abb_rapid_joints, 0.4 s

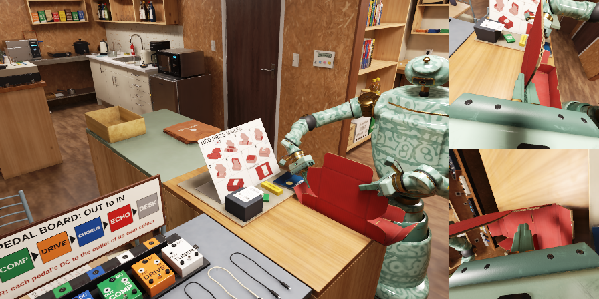R joints 69 46 -62 83 128 -75 43, 568 -171 93, 10 72 -69, 6 -70 -71, 0. L joints 64 28 -37 84 123 -89 -21, 580 72 204, 9 -86 -51, -100 -10 0, 3. Torso joints 288. Base. Camera 1557 582 814, -53 -74 -42, -81 59 -2
T_ROB_R: MoveAbsJ [68.7,46.1,-62.4,83.4,127.9,-75.0,43.0], vmax, fine, tool0;
T_ROB_R: g_MoveTo 0.0;
T_ROB_L: MoveAbsJ [64.2,28.1,-37.2,83.9,122.9,-89.5,-21.3], vmax, fine, tool0;
T_ROB_L: g_MoveTo 2.5;
Set_torso [288.0];
Set_base [0.0,0.0,0.0];

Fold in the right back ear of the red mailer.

T_ROB_R: MoveAbsJ [69.7,36.5,-58.5,62.5,135.3,-79.9,32.0], vmax, fine, tool0;
T_ROB_R: g_MoveTo 0.4;
T_ROB_L: MoveAbsJ [63.7,28.0,-37.1,83.7,122.7,-89.3,-21.5], vmax, fine, tool0;
T_ROB_L: g_MoveTo 0.0;
Set_base [0.1,-0.1,0.0];
